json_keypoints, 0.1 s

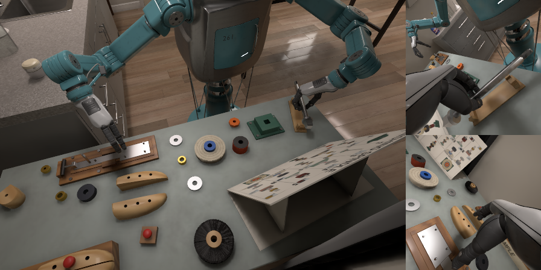R 381 -568 156, 0 1 -100, 98 19 0, 96, tips 15 -12 123, 21 106 124, 4 106 125. L 505 91 72, 0 1 -100, 51 86 1, 10, tips 15 -35 123, 23 -60 125, 6 -60 125. Base. Camera 865 -467 661, -56 22 -80, 43 90 -5
{"right": {"points": [380.3, -568.4, 276.0, 323.7, -578.8, 155.7, 437.6, -556.9, 156.2], "thumb": [15.0, -12.0, 123.1], "index": [21.2, 105.6, 124.2], "middle": [4.0, 106.3, 125.3]}, "left": {"points": [504.1, 90.1, 191.5, 512.3, 103.9, 71.7, 496.7, 77.8, 71.4], "thumb": [15.0, -34.7, 123.2], "index": [23.4, -60.3, 124.9], "middle": [5.6, -59.9, 124.7]}, "base": [0.0, 0.0, 0.000]}

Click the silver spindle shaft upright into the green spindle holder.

{"right": {"points": [380.0, -568.5, 276.0, 323.4, -578.8, 155.7, 437.3, -556.9, 156.2]}, "left": {"points": [506.5, 89.0, 194.5, 509.1, 97.1, 74.4, 499.1, 79.7, 74.7], "thumb": [16.9, -48.7, 118.1], "index": [22.4, -53.5, 122.7], "middle": [5.3, -51.4, 120.8]}, "base": [0.2, 0.1, 0.000]}
